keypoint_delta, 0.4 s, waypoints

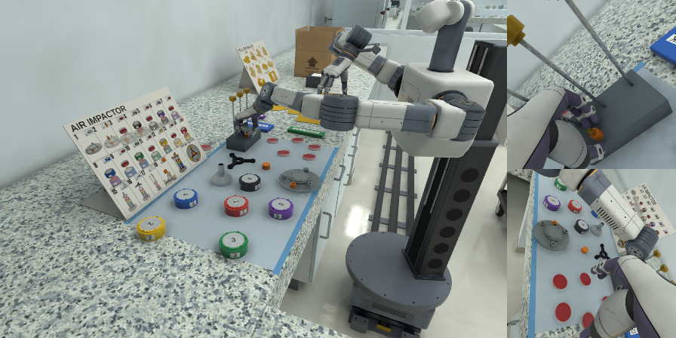R 300 343 1159, 0 100 0, -85 0 -53, 96, tips 15 -12 123, 23 106 124, 6 106 125, -10 40 67, -22 38 63. L -31 507 1185, -8 100 4, 87 8 -48, 28, tips 15 -26 124, 23 -69 125, 6 -69 126, -10 -40 66, -21 -39 60. Base. Camera 567, 0 49 87, 100 0 0

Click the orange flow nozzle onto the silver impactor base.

R500500501501501497499500499t500500500i500500500m500500500r500500499l500501496 L500500500488499507512501493t500492500i500505501m500509500r500500500l500501500 B500500499
